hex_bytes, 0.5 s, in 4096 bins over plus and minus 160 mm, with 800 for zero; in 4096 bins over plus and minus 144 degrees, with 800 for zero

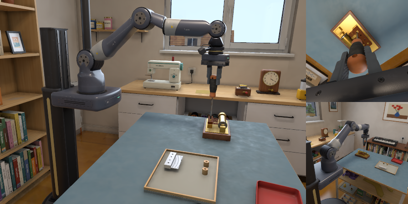R 273 175 1033, 1 100 0, -77 1 64, 31. Base. Camera 422, 0 26 97, 100 -2 0

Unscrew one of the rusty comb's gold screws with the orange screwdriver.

8097EB7FE7FD802B50CE1800800800
